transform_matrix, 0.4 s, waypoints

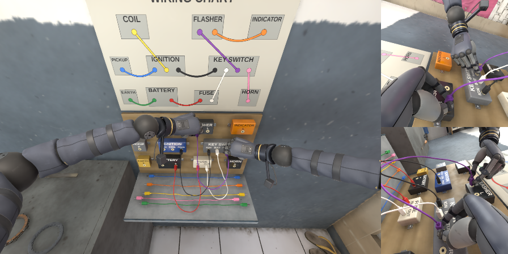R 598 -165 231, 64 27 -72, 3 93 38, 0, tips 13 37 124, 17 55 126, 7 45 63, -10 43 56, -22 41 51. L 600 -28 341, 62 -28 -73, 2 94 -34, 0, tips 17 -37 124, 17 -57 125, 7 -45 63, -10 -43 56, -22 -42 51. Base. Head 0 39. Camera 129 -1 743, 79 -1 -62, -1 -100 0
right matrix: -0.765 0.032 0.643 0.598 0.264 0.926 0.268 -0.165 -0.587 0.375 -0.717 0.231; gripper: 0.000; thumb: 0.013 0.037 0.124; index: 0.017 0.055 0.126; middle: 0.007 0.045 0.063; ring: -0.010 0.043 0.056; little: -0.022 0.041 0.051
left matrix: -0.786 0.017 0.618 0.600 -0.200 0.939 -0.280 -0.028 -0.585 -0.344 -0.735 0.341; gripper: 0.000; thumb: 0.017 -0.037 0.124; index: 0.017 -0.057 0.125; middle: 0.007 -0.045 0.063; ring: -0.010 -0.043 0.056; little: -0.022 -0.042 0.051
base: 0.000 0.000 0.000
head: -0.008 0.672

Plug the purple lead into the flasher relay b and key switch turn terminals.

right matrix: -0.760 0.036 0.649 0.609 0.270 0.926 0.265 -0.169 -0.591 0.376 -0.713 0.232; thumb: 0.021 0.067 0.110; index: 0.022 0.024 0.110; middle: 0.007 0.045 0.064; little: -0.021 0.041 0.051
left matrix: -0.781 0.015 0.624 0.611 -0.202 0.940 -0.275 -0.024 -0.591 -0.341 -0.731 0.342; thumb: 0.018 -0.066 0.110; index: 0.022 -0.027 0.110; middle: 0.007 -0.045 0.064; ring: -0.010 -0.044 0.056
